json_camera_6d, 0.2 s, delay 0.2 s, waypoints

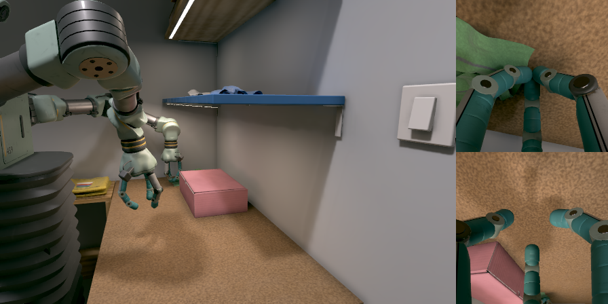R -224 133 777, 9 94 33, -85 -10 52, 44, tips 0 -30 147, 26 15 147, -26 15 147. L -262 127 1334, 0 98 18, -37 16 -92, 2, tips 0 9 147, 7 -4 147, -7 -4 147. Base. Camera 385, 1 -99 -17
{"right": {"position": [-0.224, 0.133, 0.777], "rotation": [-0.521, 0.330, -0.787, -0.848, -0.099, 0.520], "gripper": 0.044, "thumb": [0.000, -0.030, 0.147], "index": [0.026, 0.015, 0.147], "middle": [-0.026, 0.015, 0.147]}, "left": {"position": [-0.262, 0.127, 1.334], "rotation": [0.929, 0.070, -0.363, -0.369, 0.163, -0.915], "gripper": 0.002, "thumb": [0.000, 0.009, 0.147], "index": [0.007, -0.004, 0.147], "middle": [-0.007, -0.004, 0.147]}, "base": [0.000, 0.000, 0.000]}

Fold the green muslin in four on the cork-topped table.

{"right": {"position": [-0.224, 0.133, 0.777], "rotation": [-0.519, 0.332, -0.788, -0.849, -0.094, 0.519], "gripper": 0.044, "thumb": [0.000, -0.031, 0.147], "index": [0.026, 0.015, 0.147], "middle": [-0.027, 0.015, 0.147]}, "left": {"position": [-0.257, 0.126, 1.336], "rotation": [0.929, 0.073, -0.362, -0.369, 0.163, -0.915], "gripper": 0.010, "thumb": [0.000, 0.015, 0.147], "index": [0.013, -0.007, 0.147], "middle": [-0.012, -0.007, 0.147]}, "base": [0.000, 0.000, 0.000]}
